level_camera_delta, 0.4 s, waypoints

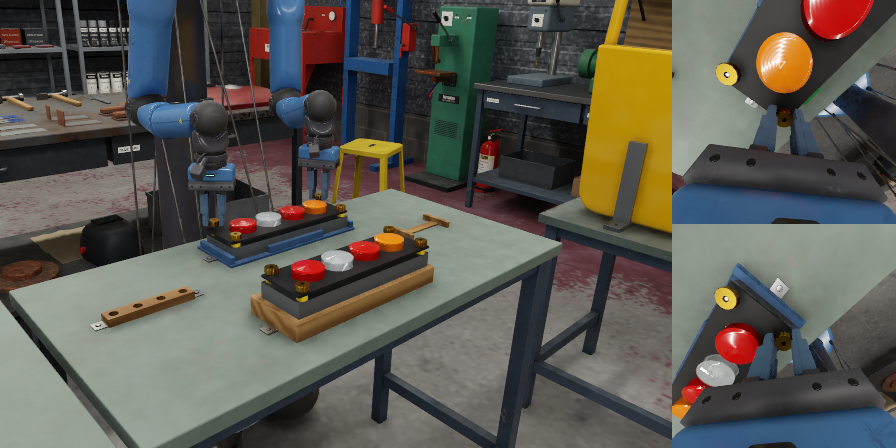R -255 454 1208, 0 100 0, -100 0 -7, 24. L -30 454 1416, 0 100 0, -95 0 30, 22. Base. Camera 525, 1 35 94, 100 -3 0

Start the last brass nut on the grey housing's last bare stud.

R500503500500535500490 L500503500500535500494 B500500500
